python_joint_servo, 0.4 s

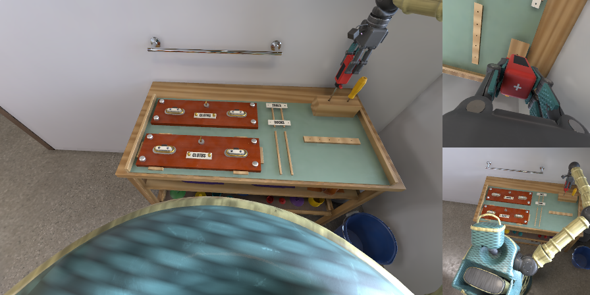R joints 115 36 54 71 -64 -79 -73, 913 -326 258, -1 0 -100, 99 17 -1, 42. Torso joints 662. Base. Camera 121 15 699, 55 13 -82, 22 -97 0
arm.servo_j([2.002, 0.632, 0.949, 1.247, -1.122, -1.376, -1.277])
arm.gripper.move(0.042)
torso.move(0.662)
base.move(0.000, 0.000, 0.000)

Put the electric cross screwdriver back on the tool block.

arm.servo_j([1.995, 0.635, 0.956, 1.250, -1.130, -1.374, -1.274])
arm.gripper.move(0.032)
